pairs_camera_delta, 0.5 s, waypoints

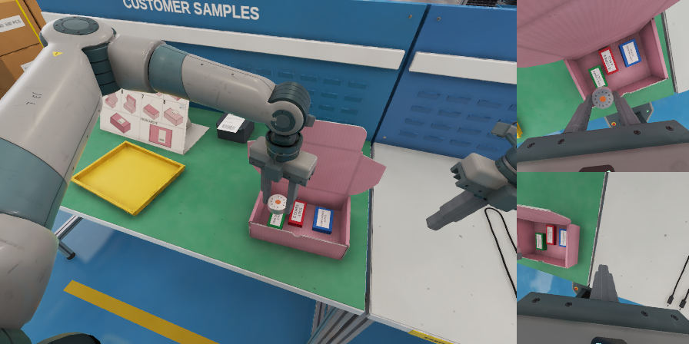R 378 108 523, -24 63 74, 93 38 -2, 0. L 47 75 594, 0 70 71, 86 37 -35, 49. Base. Head 14 45. Camera 609, 0 -70 -71

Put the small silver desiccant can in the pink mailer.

R: position x=-1 y=+0 z=+0 rotation rx=+0.4 ry=-0.1 rz=+0.1 | L: position x=+115 y=+43 z=-5 rotation rx=-0.2 ry=-9.4 rz=-10.1 grip=-2 | base forward=+0 left=+0 turn_left=-0.1
